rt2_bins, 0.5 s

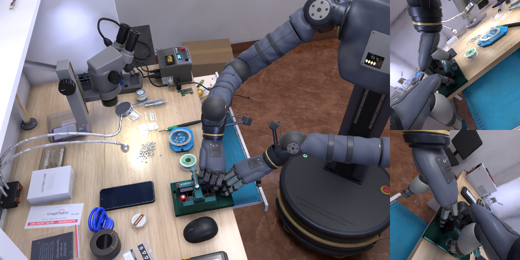R 621 -290 45, 16 -17 -97, 73 68 0, 26, tips 15 19 124, 15 77 125, 6 44 75, -10 40 66, -22 39 60. L 569 -219 14, 13 -13 -98, -67 72 -18, 96, tips 15 12 123, 21 -108 123, 3 -110 122, -13 -107 122, -28 -104 102. Camera 1155 74 923, -55 -43 -71, -57 82 -5

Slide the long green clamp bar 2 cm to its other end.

0 118 117 128 128 128 128 190 128 128 128 129 128 128 128 128 128 128 128 128 128 128 128 128 128 128 128 128 128 17 128 128 128 128 130 129 129 132 130 128 128 128 128 128 128
